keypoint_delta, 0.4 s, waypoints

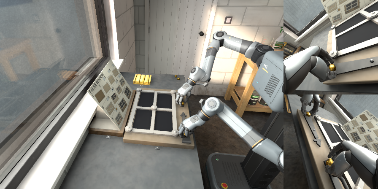R 277 692 896, 0 100 0, -87 0 -49, 27, tips 17 25 123, 25 69 125, 6 69 125, -13 40 64. L 238 691 615, -2 100 0, 97 2 25, 27, tips 17 -25 124, 25 -68 124, 6 -69 125, -13 -42 60. Base. Camera 718, -1 57 82, 100 1 0

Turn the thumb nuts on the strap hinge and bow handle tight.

R499498502491501515512500479t500500500i500500500m500499500r500500503 L498500501498501517508501477t500500500i500499500m500500500r500501506 B500500500
